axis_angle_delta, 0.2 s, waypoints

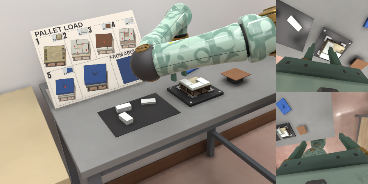R 425 -181 345, 0 0 -100, 0 -100 0, 110. L 448 260 83, 0 0 -100, 19 -98 0, 44. Camera -325 794 539, 79 -37 -48, -47 -88 -9

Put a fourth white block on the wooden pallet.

right position: 0.0 0.1 0.0
left position: 0.7 4.3 -0.1; rotation: 0.00 0.00 1.00 18.0
